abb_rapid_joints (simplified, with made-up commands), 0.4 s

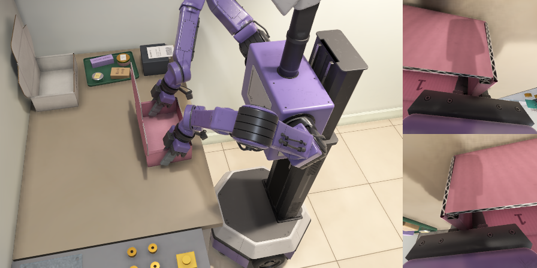R joints 139 38 37 131 -91 -59 104, 476 -162 24, 51 -1 -86, -6 100 -5, 16. L joints 139 16 45 125 -80 -59 121, 461 74 24, 49 5 -87, -5 100 3, 14. Torso joints 603. Base. Camera 526 818 1047, -16 -62 -77, -98 20 4
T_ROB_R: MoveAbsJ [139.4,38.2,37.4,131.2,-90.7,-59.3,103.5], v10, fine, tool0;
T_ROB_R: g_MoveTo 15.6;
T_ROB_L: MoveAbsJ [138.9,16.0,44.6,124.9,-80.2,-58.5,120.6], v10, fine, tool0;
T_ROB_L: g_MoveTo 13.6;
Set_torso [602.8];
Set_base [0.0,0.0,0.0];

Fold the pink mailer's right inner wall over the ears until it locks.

T_ROB_R: MoveAbsJ [138.8,39.6,35.7,129.7,-92.9,-58.6,100.8], v20, fine, tool0;
T_ROB_R: g_MoveTo 9.7;
T_ROB_L: MoveAbsJ [137.5,10.9,46.0,120.3,-77.2,-61.2,121.5], v60, fine, tool0;
T_ROB_L: g_MoveTo 9.3;
Set_torso [601.2];
Set_base [-0.1,0.0,0.0];
